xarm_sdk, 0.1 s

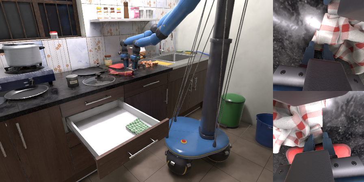R 650 -226 817, -7 3 -100, 41 91 0, 23. L 556 -169 818, 15 -7 -99, -40 -92 0, 24. Base. Camera 215 1294 1182, 20 -91 -37, -98 -21 -4
right.set_servo_cartesian([650.3, -226.2, 816.7, 179.8, -4.3, 155.8])
right.set_gripper_position(211)
left.set_servo_cartesian([556.1, -169.0, 817.6, 179.9, -9.6, -23.3])
left.set_gripper_position(213)
base.move(0.0, 0.0, 0.0)

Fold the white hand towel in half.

right.set_servo_cartesian([650.6, -226.2, 815.8, 179.8, -4.2, 155.8])
left.set_servo_cartesian([556.3, -168.6, 816.8, 179.9, -9.6, -23.3])
base.move(0.0, 0.1, 0.0)
